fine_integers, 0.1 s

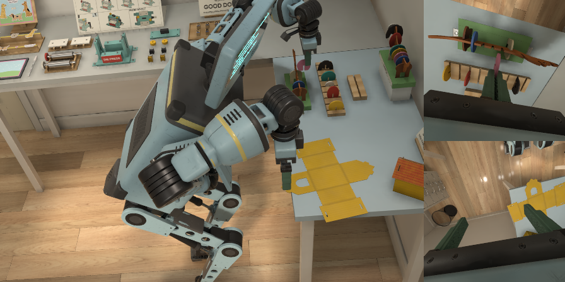R 329 -354 327, 0 0 -100, 0 100 0, 110. L 469 312 142, 1 0 -100, -2 100 0, 3. Base. Camera 271 -1170 1268, -10 70 -71, 99 2 -12
32853,-35371,32714,-7,-31416,-1,11000,46906,31228,14180,-244,31292,46,274,0,0,0

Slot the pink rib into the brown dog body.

32847,-35376,32723,-5,-31420,-4,11000,44963,28395,14280,-239,31341,-36,0,-3,-4,2
